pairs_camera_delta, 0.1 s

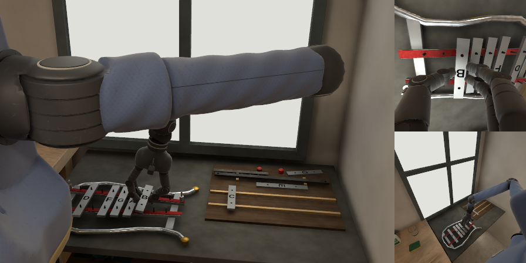R -164 203 1401, -24 87 42, -97 -26 -2, 19, tips 0 -21 176, 15 21 178, -15 20 178. Base. Camera 827, 2 -91 -41

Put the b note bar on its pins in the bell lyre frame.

position x=+0 y=+4 z=+1 rotation rx=+0.0 ry=-0.4 rz=-1.0 grip=-15 thumb thumb_x=+0 thumb_y=+21 thumb_z=-9 index index_x=+0 index_y=-16 index_z=-5 middle middle_x=+0 middle_y=-18 middle_z=-7 | base forward=+0 left=+0 turn_left=+0.0
